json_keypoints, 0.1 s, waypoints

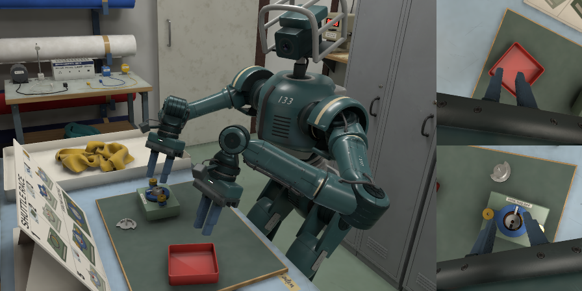R 499 -28 118, 37 17 -91, 40 -92 -2, 47. L 508 296 148, 37 5 -93, 15 -99 1, 22. Base. Camera 848 957 659, -45 -80 -39, -88 48 3
{"right": {"points": [454.4, -48.6, 227.3, 485.3, 2.8, 118.1, 511.7, -58.4, 117.1]}, "left": {"points": [463.8, 290.4, 258.9, 511.2, 275.3, 147.7, 505.0, 317.3, 147.4]}, "base": [0.0, 0.0, 0.000]}

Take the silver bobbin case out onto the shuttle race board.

{"right": {"points": [453.8, -49.4, 216.9, 485.2, 2.8, 108.2, 511.8, -58.3, 107.0]}, "left": {"points": [463.4, 290.4, 259.0, 511.2, 275.2, 148.0, 505.2, 317.2, 147.7]}, "base": [-0.7, -0.2, 0.000]}
